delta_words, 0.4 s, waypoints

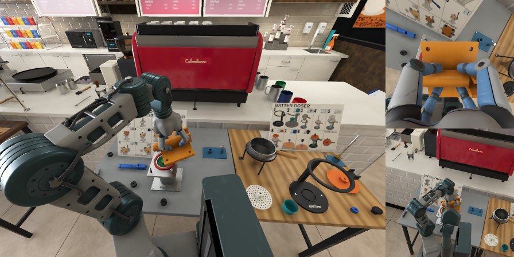R -80 430 443, 10 98 18, 90 -2 -43, 52, tips 0 -35 156, 35 0 156, 0 35 156, -35 0 156. Base. Head -98 39. Camera 723, 0 64 77, 100 0 0

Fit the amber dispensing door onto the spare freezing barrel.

R left 51 down 44 away 5 tipnear 8 cw 22 tipleft 7 close 15t500524489i463500480m500462479r539500478 B500500500
